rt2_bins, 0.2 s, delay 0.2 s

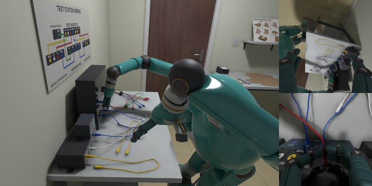R 611 -149 111, 23 -14 -96, -3 99 -15, 4, tips 0 -12 130, 12 7 130, -12 10 132. L 350 386 298, 12 -41 -90, 96 26 1, 126, tips 0 75 145, 12 -74 147, -12 -74 147. Base. Camera 418 820 613, -1 -92 -38, -100 0 4

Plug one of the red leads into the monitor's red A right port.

0 132 129 128 128 128 128 255 128 130 126 128 126 126 128 126 126 128 128 128 128 128 128 0 128 128 128 128 128 128 128 128 128 128 128 128
